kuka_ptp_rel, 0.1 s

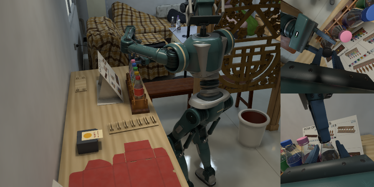R joints 45 1 -48 65 111 -32 104, 564 177 204, 28 96 0, 96 -28 0, 54. L joints 98 29 -93 71 96 -94 -135, 562 175 246, 0 0 -100, -5 100 0, 30. Torso joints 397. Base. Camera -1036 1232 971, 72 -50 -48, -59 -81 -4

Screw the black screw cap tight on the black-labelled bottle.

L: PTP_REL {A1 0.06, A2 -0.13, A3 0.05, A4 -0.40, A5 0.02, A6 -0.12, A7 -0.26}
L: GRIP(25.6)
